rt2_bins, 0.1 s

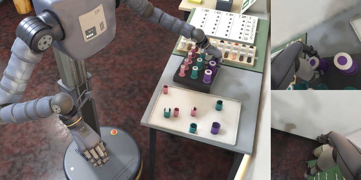R 404 -305 283, 0 0 -100, 100 0 0, 96, tips 15 -12 123, 21 106 124, 4 106 125, -13 107 122, -28 104 102. L 388 570 91, 0 -1 -100, -76 -65 0, 35, tips 14 -19 124, 23 -69 125, 6 -70 125, -10 -43 56, -22 -42 51. Base. Camera 946 -647 1234, -48 50 -72, 74 67 -3

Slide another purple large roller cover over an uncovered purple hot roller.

0 128 128 128 128 128 128 0 128 128 128 128 128 128 128 128 128 128 128 128 128 128 128 128 128 127 128 128 128 201 128 128 128 128 128 128 128 128 128 128 128 128 128 128 128 128 128 128
